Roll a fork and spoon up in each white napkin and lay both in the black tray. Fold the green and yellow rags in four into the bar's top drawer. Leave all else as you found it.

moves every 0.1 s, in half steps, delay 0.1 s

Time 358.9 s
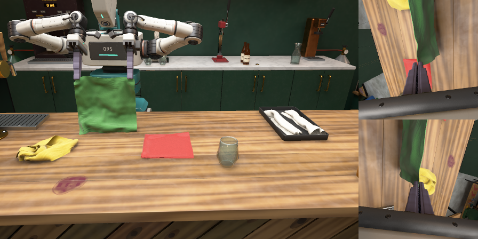C524 R392579529503588452504452412002e316533569 L449579532502588453495547588002e519535580

R499526532514500502500 L499526532514500502500
R499528532514500500500e498504500 L499526532514500502500
R499528532516500500500 L499528532514500500500
R497526532514500502500 L499528532516500500500
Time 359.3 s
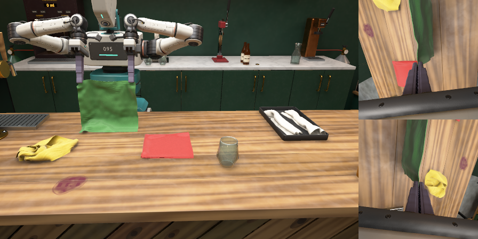C524 R391585536502592461504461408002e316535569 L448584539501592462495538592002e519537579

R497526530514500502500 L497526532514500502500
R499526532514500500500 L499526532514500502500
R499526532514500500500 L499528532514502500500
R499528532514500502500 L499528532514502500500
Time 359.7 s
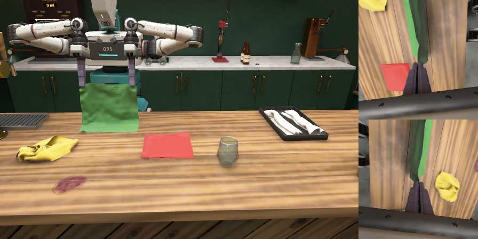C524 R391591544502596471504471404002e316537568 L448590546501596472495528596002e520539579

R499528532514500502500 L497526532514500502500
R499526532514500500500 L499526532514498502500
R499526532514500500500 L499526532514500500500
R499526530512500502500 L499526532512500500500e502504500
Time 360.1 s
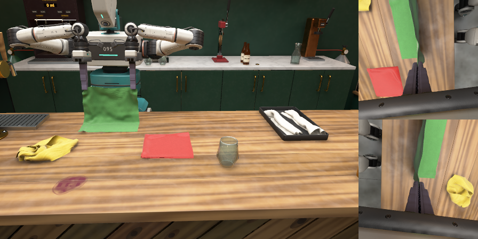C524 R391597551501598481505481402002e315540567 L447597553500598482495518598002e520542578

R499526530512500502500 L499526530512500502500
R499526532512500500500 L499526530512500502500
R499526530512500500500 L499526530512500500500
R499526530512500502500 L499524530512500500500
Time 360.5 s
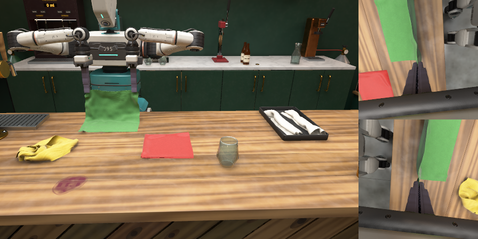C524 R390602558501600490505490401002e315544566 L447602560500600491495509599002e521544578

R499526532512500502500 L499526532512500502500
R499524530512500500500 L499524528510500502500
R498514516 L498514518
L498504506504500500500
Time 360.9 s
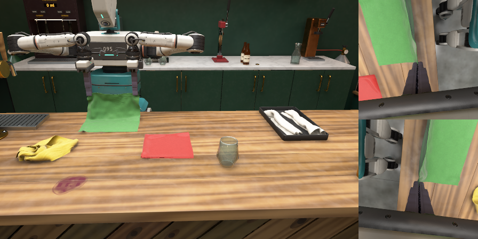C524 R390608564500600499505499400002e315547565 L447608567499600499495501600002e521546578

L500500500502500500500
hold
hold
hold
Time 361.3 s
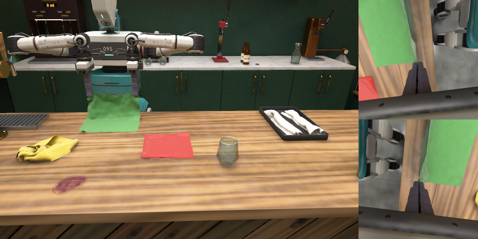C524 R390609565500600500505500400002e315548565 L447609568499600500495499600002e521547577

hold
hold
R502500488502500500500 L502500486502500500500
R501500474506500502500 L505500472504500500500
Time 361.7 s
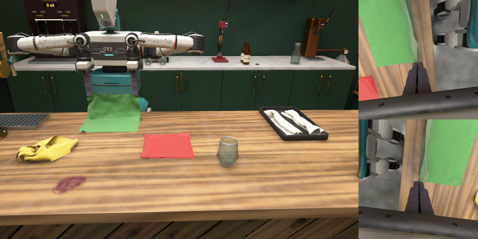C524 R390609565500600500505500400002e315548565 L447609568499600500495500600002e521547577

R501502466508500502500e504498498 L507502466506500500500
R501504466506500500500e506500498 L505504466506500500500
R501502466504500500500 L503504466504500500500
R499504464506500502500 L503504464504500500500
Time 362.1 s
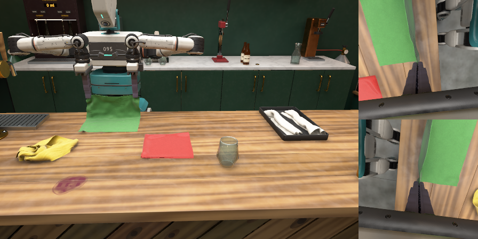C524 R390609558500600505505505400002e316548565 L448609561499600505495495600002e521548576

R501508462508500502500 L503508462506500500500
R503512460508500500500 L503514462508500500500e484500486
R501518458508500500500 L501518460508500500500e486502486
R501522458508500500500 L501520458508500500500
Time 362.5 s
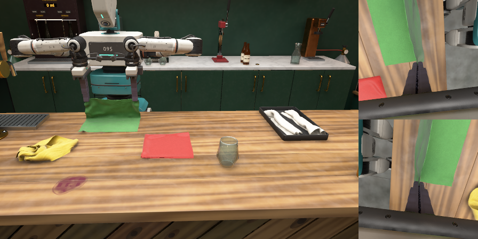C524 R391611550499599511505511401002e319551563 L449611553500600510496490599002e518549574

R503524460508500500500 L503524460508500500500
R503524462508500502500 L503524464508500502500
R501522466506500502500 L501522466508500502500
R501522470506500500500 L501522470508500500500
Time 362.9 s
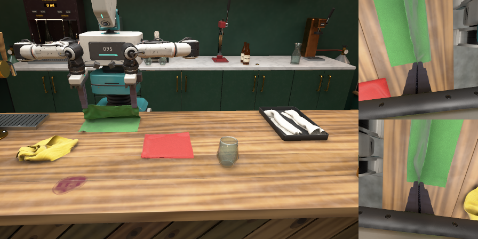C524 R391616541499598518505518402002e324554561 L449616544499599517496483599002e514552570

R499522470506500500500 L499520472506500500500
R501522472508500500500 L501520472506500500500
R501522474508500500500 L501522474508500500500
R501522476506500500500 L501522476508500500500
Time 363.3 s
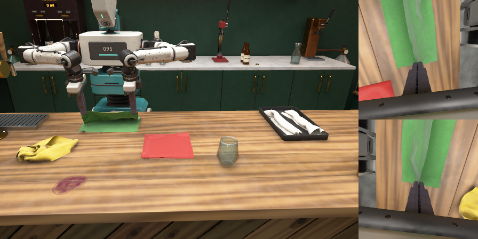C524 R391621534499597523505523403002e329558559 L449620537499597522496478597002e510555567

R501522478506500502500 L501522478506500500500
R501522480506500502500 L501522480506500500500
R501522480506500500500 L502522482506500500500
R499522480506500500500 L500522482506500502500
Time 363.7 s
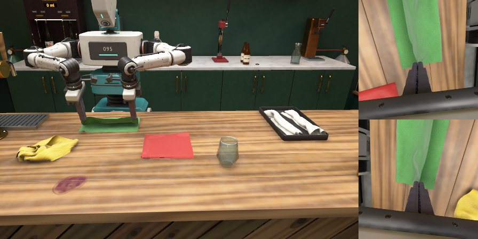C524 R392625529498596529505529404002e335561558 L449625532499596528496472596002e505558564

R500522482506500500500 L500522482506500502500
R502522484506500500500 L502522484506500500500
R502522486506500502500 L502522486504500500500
R502520488504500502500 L500520488504500500500
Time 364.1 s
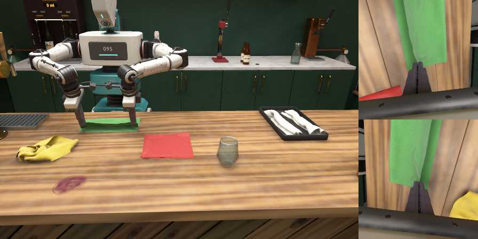C524 R392630525498594534505534406002e342564557 L450630528499594533496467594002e501561561

R502512492502500500500 L500512492
R500504498
L500500500
hold
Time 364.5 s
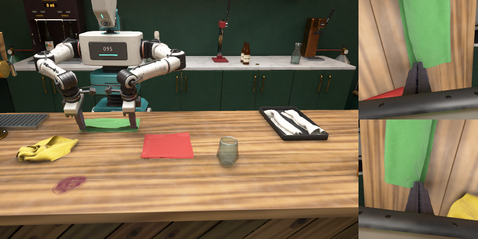C524 R392633523498593536504536407002e346566557 L450633527499594535496465594002e499563560

hold
R500500498500500500518 L500500500502500500518
L500500500504500500500
hold
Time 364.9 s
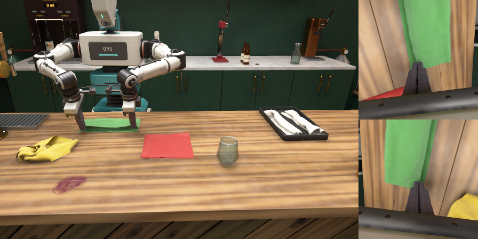C524 R392633523498593535504536407002e346566557 L450633527499594535496465594002e499563560

hold
hold
R500498498 L500500498500500500503
R500492490500502498500 L502492488
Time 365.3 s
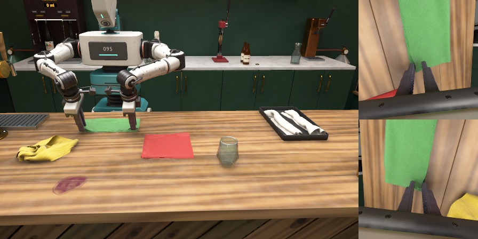C524 R392633523498593535504536407020e346566557 L450633527499593536496464593020e498563560

R499482480 L501482478498500500500
R501472476498500500503 L499472474e486480494
R501466478496500500504 L499466476496500500503
R500460484490500500500 L502460486490500500500
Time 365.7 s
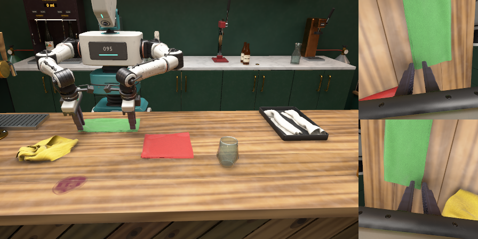C524 R392630519499594535504535406020e349564557 L450630523498593536496464593022e495561559

R500458494484500500506 L500456494484500498500
R500456500482500500500 L500456498482500498500
R498460504484500498500e456468503 L502462502482500498500
R496468504488500498500 L508474506488500500500e528476517
